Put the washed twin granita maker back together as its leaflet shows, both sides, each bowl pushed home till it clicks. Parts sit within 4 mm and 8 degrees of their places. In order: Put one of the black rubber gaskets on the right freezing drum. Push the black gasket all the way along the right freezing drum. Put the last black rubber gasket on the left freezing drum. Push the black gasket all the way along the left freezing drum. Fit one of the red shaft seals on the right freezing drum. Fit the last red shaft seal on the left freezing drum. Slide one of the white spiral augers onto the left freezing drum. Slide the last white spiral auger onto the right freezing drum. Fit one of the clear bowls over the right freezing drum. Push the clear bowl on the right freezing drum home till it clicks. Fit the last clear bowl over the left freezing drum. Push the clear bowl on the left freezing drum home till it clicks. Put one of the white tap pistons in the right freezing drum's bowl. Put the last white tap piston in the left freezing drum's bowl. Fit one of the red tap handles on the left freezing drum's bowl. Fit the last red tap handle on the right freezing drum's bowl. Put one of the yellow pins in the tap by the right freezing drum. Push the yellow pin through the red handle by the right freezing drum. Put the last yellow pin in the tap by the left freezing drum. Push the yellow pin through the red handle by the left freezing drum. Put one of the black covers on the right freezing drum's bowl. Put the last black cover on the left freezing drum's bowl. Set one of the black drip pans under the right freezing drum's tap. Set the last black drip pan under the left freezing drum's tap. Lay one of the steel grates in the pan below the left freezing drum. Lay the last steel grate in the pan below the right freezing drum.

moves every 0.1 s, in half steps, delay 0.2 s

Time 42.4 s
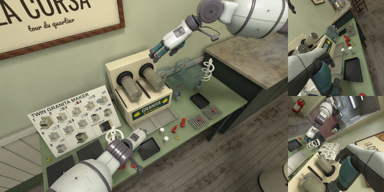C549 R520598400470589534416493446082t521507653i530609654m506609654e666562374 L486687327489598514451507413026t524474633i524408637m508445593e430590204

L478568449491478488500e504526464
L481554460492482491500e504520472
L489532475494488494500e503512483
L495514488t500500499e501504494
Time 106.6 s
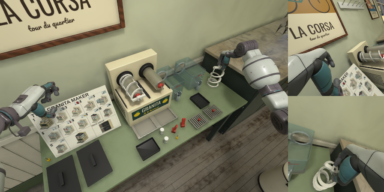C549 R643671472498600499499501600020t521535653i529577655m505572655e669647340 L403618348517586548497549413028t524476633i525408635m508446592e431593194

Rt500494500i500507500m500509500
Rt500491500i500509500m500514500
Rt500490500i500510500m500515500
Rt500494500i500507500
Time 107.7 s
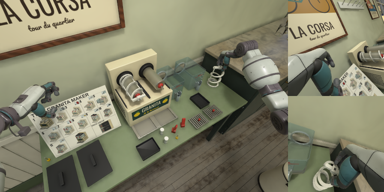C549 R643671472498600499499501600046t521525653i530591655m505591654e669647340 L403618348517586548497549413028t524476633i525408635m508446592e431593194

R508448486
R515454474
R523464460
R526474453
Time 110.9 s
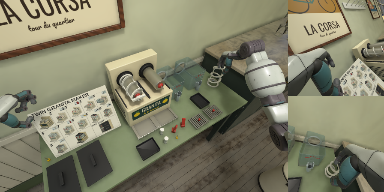C549 R631657448498600499499501600046t521525653i530591655m505591654e657648321 L384618336517586548497549413028t524476633i525408635m508446592e411593183

R529510558 L562526528499504502500
R536512571501500498500 L574528535501506503500
R538514574 L584532538501508503500
R536512571 L587534537502508501500e504520521
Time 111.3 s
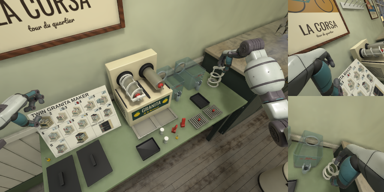C549 R634659455499600499499501600046t521525653i530591655m505591654e657645326 L391621340517586548495549413028t524476633i525408635m508446592e412595184

R528508557 L585534536502506501500
R520504539 L584532538501506503500
R512504520 L587534537501508503500
L585532536502508501500
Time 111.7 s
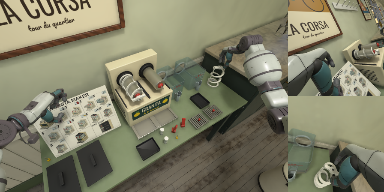C549 R641661470499600498499502600046t521525653i530591655m505591654e655638336 L410628348518586547490550414028t524476633i525408635m508446592e413599189

L587534537502508501500
L586534539502506501500
L587534537501506503500
L585532536501508503500e511530541
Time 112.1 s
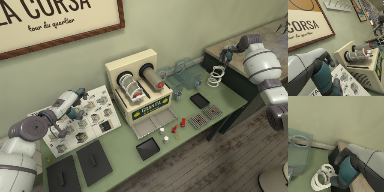C549 R643662472499600499499501600046t521525653i530591655m505591654e655637338 L428636356520586547484550415028t524476633i525408635m508446592e415606196

L581530536e513530542
L575530533500506500500
L561522525500506500500
L543516517
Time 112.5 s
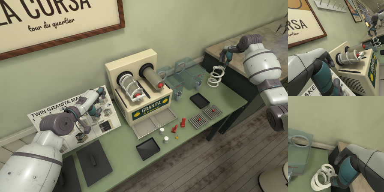C549 R643662472499600499499501600046t521525653i530591655m505591654e655637338 L444642363520586546480550416028t524476633i525408635m508446592e418613205

L522508510502502501500
hold
L498498499500500500500
hold
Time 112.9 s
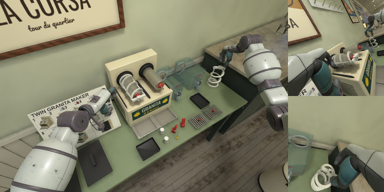C549 R643662472499600499499501600046t521525653i530591655m505591654e655637338 L456647369521586546477550417028t524476633i525408635m508446592e420618211

hold
R500514500
R501530498
R499538497
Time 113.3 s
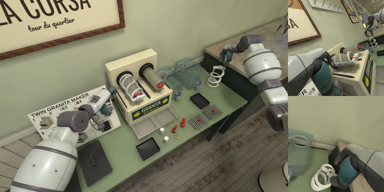C549 R643662472499600500499500600046t521525653i530591655m505591654e655637338 L456647369521586546477550417028t524476633i525408635m508446592e420618211

R500536500
R500530500
R500524500
R498512499
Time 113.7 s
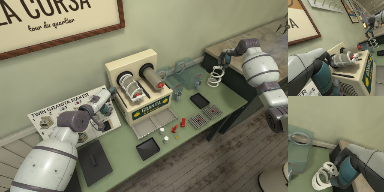C549 R643669472499600499499501600046t521525653i530591655m505591654e655639336 L456647369521586546477550417028t524476633i525408635m508446592e420618211

hold
hold
Rt500502500i500498500m501499500
Rt500505500i500494500m501495500
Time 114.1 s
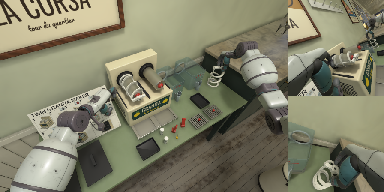C549 R643672472499600499499501600046t521525653i530591655m505591654e654639336 L456647369521586546477550417028t524476633i525408635m508446592e420618211

hold
Rt500504500i500494500m500495500
Rt500503500i500494500m500495500
Rt500503500i500494500m500495500
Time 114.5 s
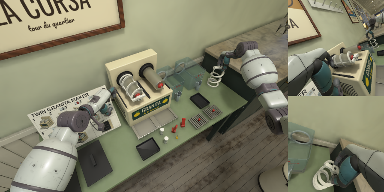C549 R643672472499600499499501600036t521529653i529585655m506587654e654639336 L456647369521586546477550417028t524476633i525408635m508446592e420618211

Rt500504500i500494500m500495500
Rt500504500i500494500m500495500
Rt500504500i500494500m500495500
Rt500504500i500499500m500495500
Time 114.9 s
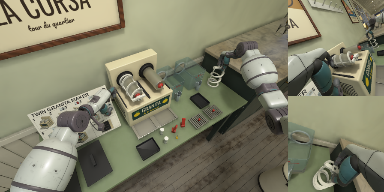C549 R643672472499600499499500600027t521532653i529579655m506581654e654639336 L456647369521586546477550417028t524476633i525408635m508446592e420618211

Rt500499500m500495500
Rm500495500
Rm500495500
Rm500495500
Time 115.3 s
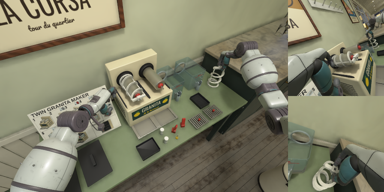C549 R643672472499600499499501600021t521535653i530577655m506575654e654639336 L456647369521586546477550417028t524476633i525408635m508446592e420618211

Rm500498500
Rt501511498i500493498m500498499
Rt502521494i500486495m500496497
Rt502527492i500483494m500493496
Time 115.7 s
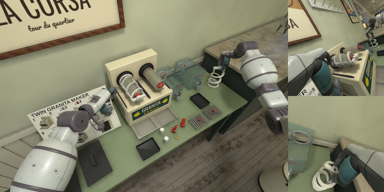C549 R643672472499600499499500600020t521532653i530576655m506570655e654639336 L456647369521586546477550417028t524476633i525408635m508446592e420618211

hold
Ri499483494m500492496
R500498500
R500488500t503525492
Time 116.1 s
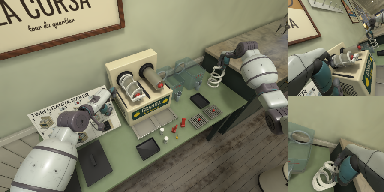C549 R643672472499600500499500600016t521536653i530574654m506570654e654639336 L456647369521586546477550417028t524476633i525408635m508446592e420618211

R502476501
R502464501 L500500500
R500458500
R500460500
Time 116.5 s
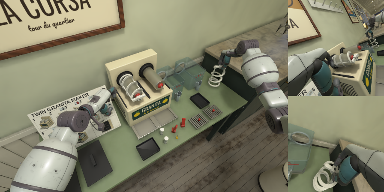C549 R643668472499600500499500600016t521536653i529574655m505570654e654639336 L456647369521586546477550417028t524476633i525408635m508446592e420618211

R500466500
R500480500
hold
hold
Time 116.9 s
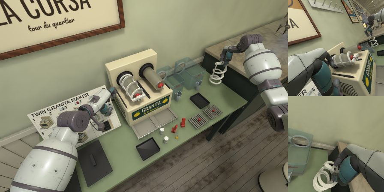C549 R643661472499600500499500600016t521536653i529574655m505570654e656637338 L456647369521586546477550417028t524476633i525408635m508446592e420618211

hold
R489490478506498501500
R479480452512496502500
R469472428519494506500
R464464413523494508500
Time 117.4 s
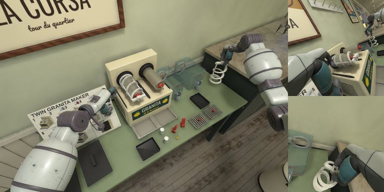C549 R642660471499600501498499600016t521536653i529574655m505570654e656638336 L456647369521586546477550417028t524476633i525408635m508446592e420618211

R460462404526494508500
R458464403526492508500e497556395
R457464405525492509500
R457464405525492509500
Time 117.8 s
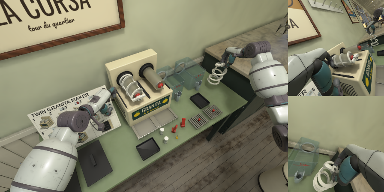C549 R636654456495599515495485599016t521536653i529574655m505570654e659650317 L456647369521586546477550417028t524476633i525408635m508446592e420618211

R458466403526492508500
R460466404526492508500
R460464404525492509500
R457466405526492510500
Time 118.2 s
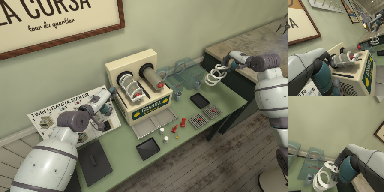C549 R625644434487592536491463592016t521536653i529574655m505570654e657660294 L456647369522586546477550417028t524476633i525408635m508446592e420618211

R453470405527490508500
R451476404529490509500
R447482406531490510500e485504368
R442492408531490510500e489494365
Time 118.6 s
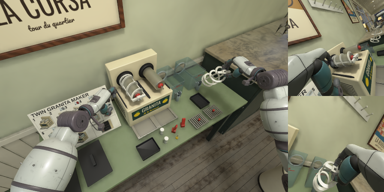C549 R618637417480584551490447584016t521536653i529574655m505570654e654665271 L456647369521586546477550417028t524476633i525408635m508446592e420618211

R436502409531490510500e489486365
R433510412533490511500
R427520418534490512500
R424526423534490512500
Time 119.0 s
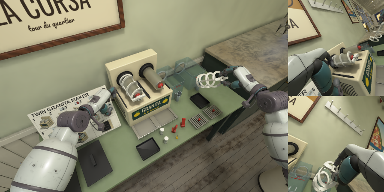C549 R604633395471567568488427567016t521536653i529575655m505570654e650665243 L456647369521586546477550417028t524476633i525408635m508446592e420618211

R424536427534488510500
R425542430534488510500
R424544432533488511500t502525492m501493497
R421544433533488511500
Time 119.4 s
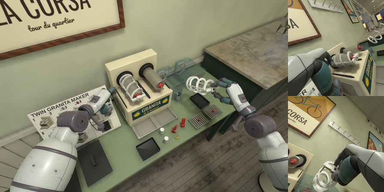C549 R590636381463549579491414550016t521536653i529575655m505570654e652657221 L456647369521586546477550417028t524476633i525408635m508446592e420618211

R421544433534488510500
R420544434534488510500
R415542439534488510500e517512547
R415540452531488510500e521520574
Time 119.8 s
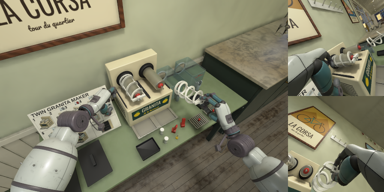C549 R574643367455526585494404527016t521536653i529575655m506571654e660653218 L456647369521586546477550417028t524476633i525408635m508446592e420618211

R427530496521492507500e500530585
R440518537512494502500e474536579
R454506552e468532565
R468504544e476522546
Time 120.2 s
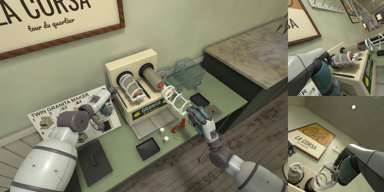C549 R556650355448503586500400504016t521536653i529574655m506571654e660657230 L456647369521586546477550417028t524476633i525408635m508446592e420618211

R485502523
hold
R501498498
hold
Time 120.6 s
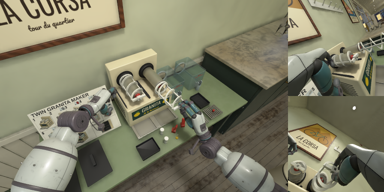C549 R547651365447500585501400500016t520537653i529575655m506571654e655663240 L456647369521586546477550417028t524476633i525408635m508446592e420618211

R499500502
hold
R499500502503502504500
R495502504505504507500e485508510
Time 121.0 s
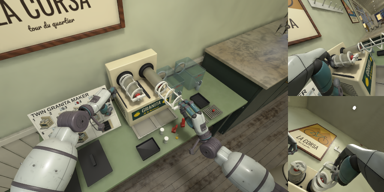C549 R547651365447500585501400501016t520537653i529575655m506571654e655662240 L456647369521586546477550417028t524476633i525408635m508446592e420618211

R491502508505504507500e486508520
R490502513e495506525
R491500516501502503500e498506524
R491502516
